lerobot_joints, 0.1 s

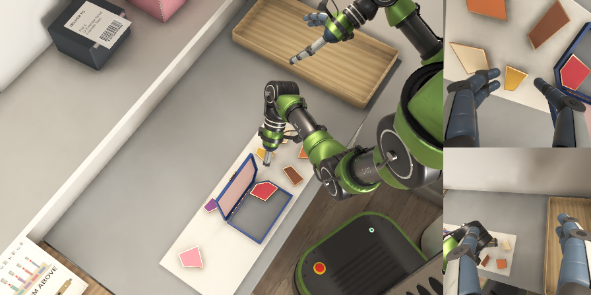R joints -12 7 108 57 -90 64, 568 19 356, 56 44 -70, 57 -82 -7, 126, tips 0 -75 146, 12 74 147, -12 74 147. L joints -12 11 63 -25 -106 -38, 456 190 51, 0 1 -100, -65 76 1, 56, tips 0 37 145, 12 -36 147, -12 -36 147. Torso joints 824. Base. Camera -38 660 1457, 38 -23 -90, -56 -82 -3
{"right_j1.pos": -11.6, "right_j2.pos": 7.1, "right_j3.pos": 107.9, "right_j4.pos": 56.8, "right_j5.pos": -89.9, "right_j6.pos": 64.3, "right_grip.pos": 100, "right_thumb_x.pos": 0.0, "right_thumb_y.pos": -74.9, "right_thumb_z.pos": 145.6, "right_index_x.pos": 11.5, "right_index_y.pos": 73.6, "right_index_z.pos": 146.7, "right_middle_x.pos": -11.5, "right_middle_y.pos": 73.6, "right_middle_z.pos": 146.7, "left_j1.pos": -11.8, "left_j2.pos": 11.2, "left_j3.pos": 62.8, "left_j4.pos": -24.9, "left_j5.pos": -106.1, "left_j6.pos": -37.7, "left_grip.pos": 44, "left_thumb_x.pos": 0.0, "left_thumb_y.pos": 36.9, "left_thumb_z.pos": 145.4, "left_index_x.pos": 11.5, "left_index_y.pos": -35.7, "left_index_z.pos": 146.6, "left_middle_x.pos": -11.5, "left_middle_y.pos": -35.9, "left_middle_z.pos": 146.6, "t1.pos": 823.9, "forward.pos": 0.0, "left.pos": 0.0, "turn_left.pos": 0.0}

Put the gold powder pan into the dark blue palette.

{"right_j1.pos": -11.6, "right_j2.pos": 7.0, "right_j3.pos": 107.9, "right_j4.pos": 56.8, "right_j5.pos": -89.9, "right_j6.pos": 64.3, "right_grip.pos": 100, "right_thumb_x.pos": 0.0, "right_thumb_y.pos": -74.8, "right_thumb_z.pos": 145.6, "right_index_x.pos": 11.5, "right_index_y.pos": 73.6, "right_index_z.pos": 146.8, "right_middle_x.pos": -11.5, "right_middle_y.pos": 73.6, "right_middle_z.pos": 146.8, "left_j1.pos": -11.5, "left_j2.pos": 11.4, "left_j3.pos": 61.3, "left_j4.pos": -24.4, "left_j5.pos": -104.3, "left_j6.pos": -37.3, "left_grip.pos": 45, "left_thumb_x.pos": 0.0, "left_thumb_y.pos": 37.4, "left_thumb_z.pos": 145.4, "left_index_x.pos": 11.5, "left_index_y.pos": -36.6, "left_index_z.pos": 146.6, "left_middle_x.pos": -11.5, "left_middle_y.pos": -36.5, "left_middle_z.pos": 146.8, "t1.pos": 823.8, "forward.pos": -0.2, "left.pos": 0.0, "turn_left.pos": 0.0}
